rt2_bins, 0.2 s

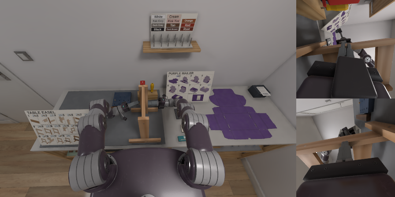R 537 -22 164, 0 100 -1, 0 -1 -100, 0. L 542 76 166, 36 -93 11, -29 0 96, 6. Base. Head -1 53. Camera 19 -1 921, 60 -1 -80, -2 -100 0

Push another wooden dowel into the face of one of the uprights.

0 128 129 128 128 128 128 255 128 127 128 128 128 128 255 128 128 128 128 128
